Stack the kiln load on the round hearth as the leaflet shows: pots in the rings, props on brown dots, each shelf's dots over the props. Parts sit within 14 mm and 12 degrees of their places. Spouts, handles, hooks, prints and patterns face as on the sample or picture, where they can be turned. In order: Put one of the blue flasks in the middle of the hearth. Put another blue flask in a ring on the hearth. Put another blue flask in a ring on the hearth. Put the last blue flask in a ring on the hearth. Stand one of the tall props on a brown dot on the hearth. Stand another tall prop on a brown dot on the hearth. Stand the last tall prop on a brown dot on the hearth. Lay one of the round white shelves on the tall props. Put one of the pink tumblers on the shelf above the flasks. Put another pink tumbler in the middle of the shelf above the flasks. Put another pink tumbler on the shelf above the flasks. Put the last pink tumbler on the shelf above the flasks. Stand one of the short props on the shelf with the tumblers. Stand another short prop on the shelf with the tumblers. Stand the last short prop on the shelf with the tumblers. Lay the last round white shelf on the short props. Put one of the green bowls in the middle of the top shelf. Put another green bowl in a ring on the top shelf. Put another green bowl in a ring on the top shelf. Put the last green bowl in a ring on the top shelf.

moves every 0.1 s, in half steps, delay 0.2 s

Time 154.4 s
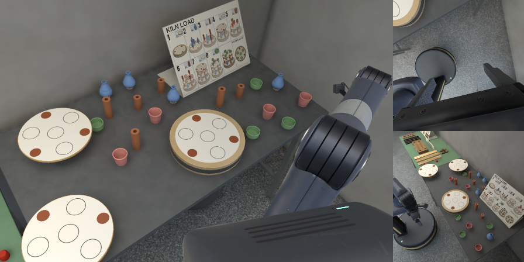C549 R611677395500600500586500551110e561601330

hold
B502497501
B507490504
R500500502 B515480507
B522470511
B528461514
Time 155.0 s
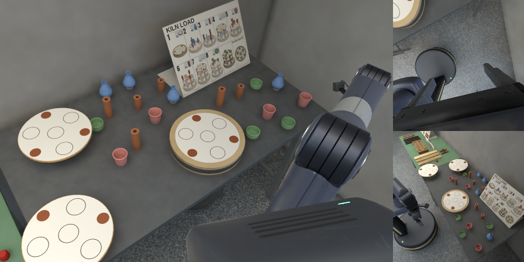C549 R611677399501600500586499552110e562601332

B533455516
B536452517
B537450518
B537450518
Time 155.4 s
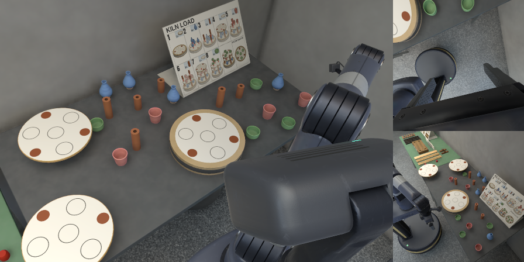C549 R615677418500600500584500555110e568601350

B536452517
B532457516
B527463514
B521471510
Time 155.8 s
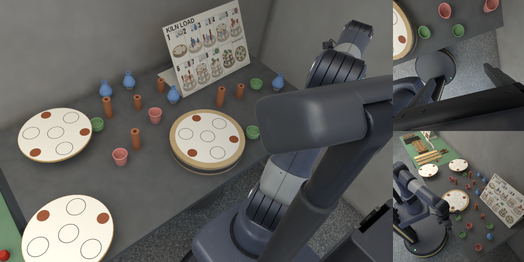C549 R619677450500600500580500560110e575601376

B514481507
B507491504
hold
hold
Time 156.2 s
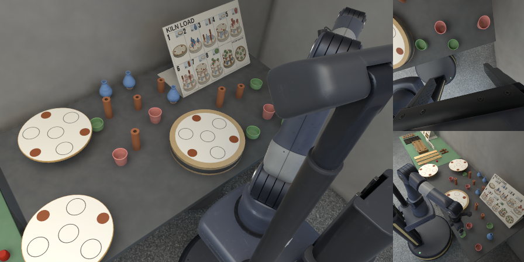C549 R620677464500600500578500562110e579601392

hold
hold
hold
R496506515500500500467
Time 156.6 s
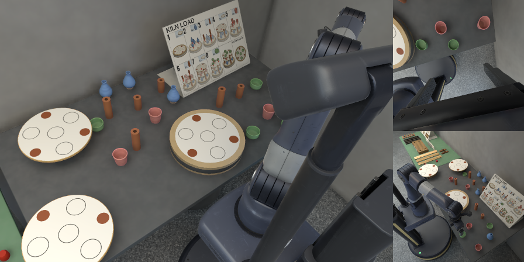C549 R619677465500600500578500562110e579601393

R493516535
R488530560500498500500
R482538581
R480544591500498500500
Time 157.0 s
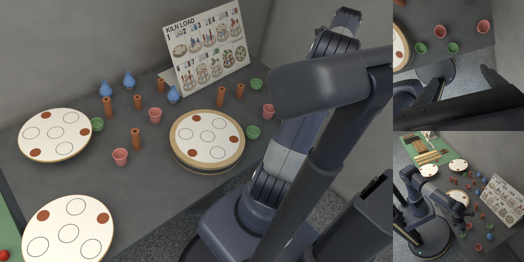C549 R619679468500600500578500562096e580602396

R480546593
R482548591502496500500
R482548591
R480550591502496500500
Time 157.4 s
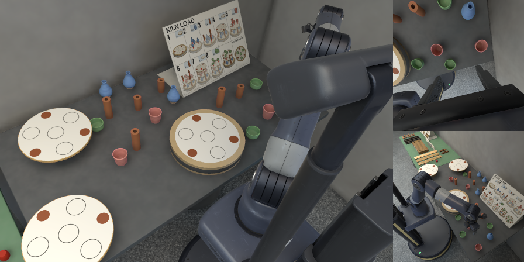C549 R614689490500600499577500564077e583610412

R480552589
R482554589502496500500
R483554587
R484558579502498500500
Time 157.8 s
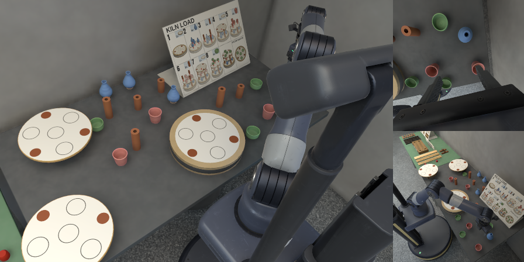C549 R610701510500600500575500566077e585624430

R485558569500498500500
R490548546500498500500
R495534523
R499514508
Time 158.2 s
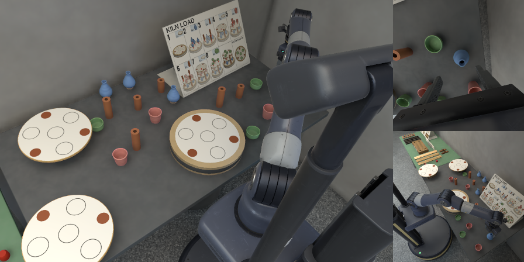C549 R607712526501600500574500567077e585644445

hold
R500498498
hold
hold
hold
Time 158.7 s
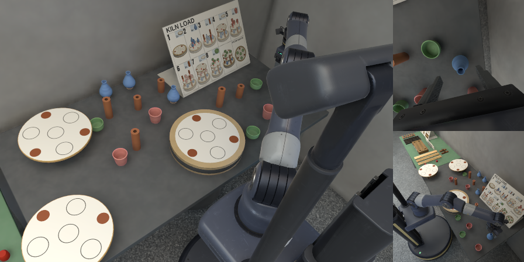C549 R607717529501600500574500567077e585649448

R499498496
R499496496
R499496496
hold
hold
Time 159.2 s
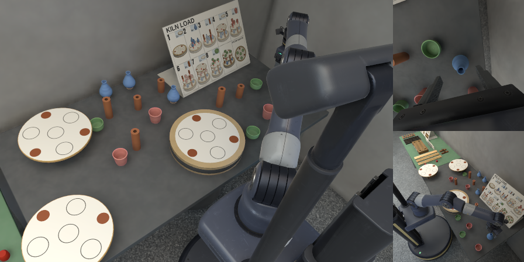C549 R607717529501600500574500567077e585649448

R502514498
R502534500
R504560501
R502574500
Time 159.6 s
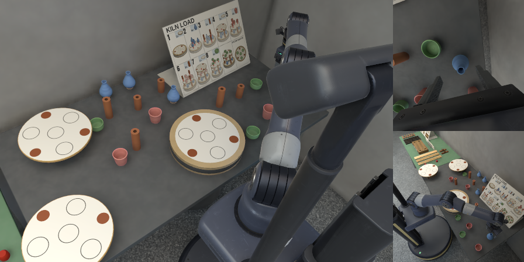C549 R607718529501600500574500567077e585649448

R502572500
R500556500502500500489
R500538498
R500520498
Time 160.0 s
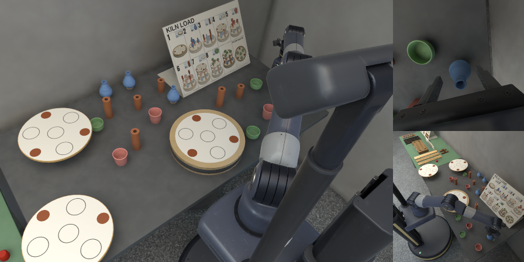C549 R607731529500600500574500567077e586654450

R500508498
hold
hold
R500498498500500500482
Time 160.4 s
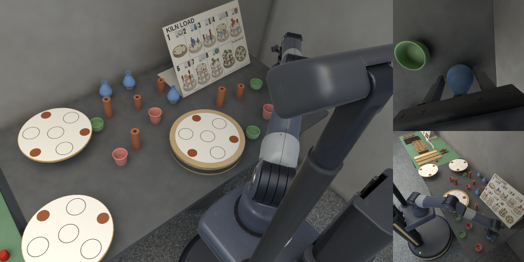C549 R608739529501600500574499567066e587656451

hold
hold
hold
hold
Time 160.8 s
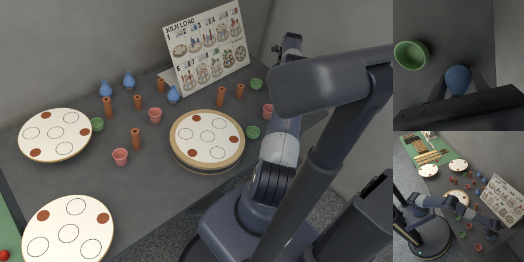C549 R608739529501600500574499567052e587656451

R500498498500500500493
R500490498500500500504
R500476498
R488456485
R469440466
R448436444
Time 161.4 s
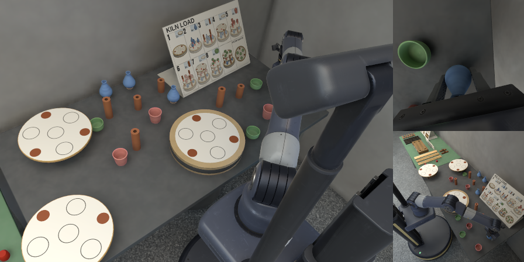C549 R608737529500600500574499567052e586656450

R436448430
R429460423
R424468417
R422474415
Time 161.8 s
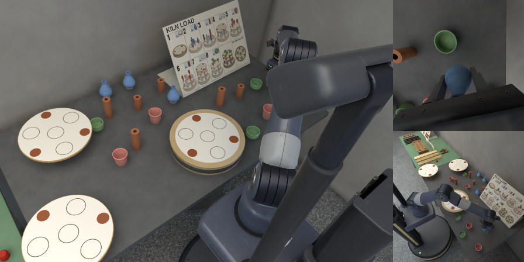C549 R596724517501600501574499567052e581636441

R424478417
R424482417
R424484415
R424486417
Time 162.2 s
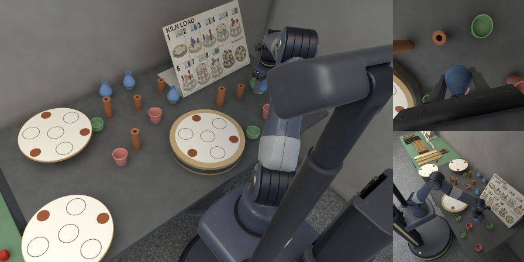C549 R579719499501600501574499568052e572620428

R424488417
R422490417
R422492417
R422496415
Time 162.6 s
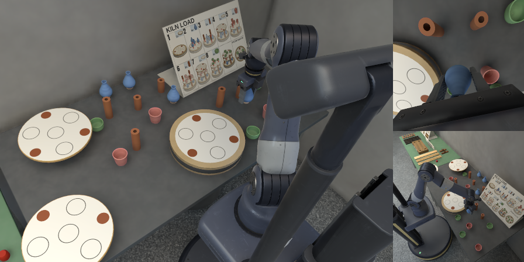C549 R562717481501600501574499568052e564609414

R424498415
R424500417
R425504419
R427510423
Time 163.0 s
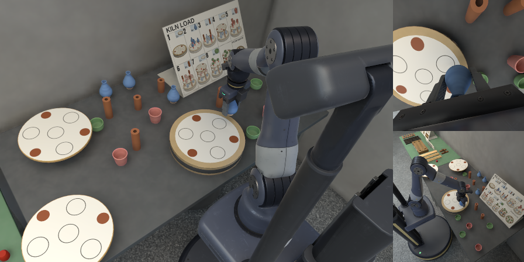C549 R544716463501600501574499568052e559603401

R432516428
R448518444
R467520466
R484516486
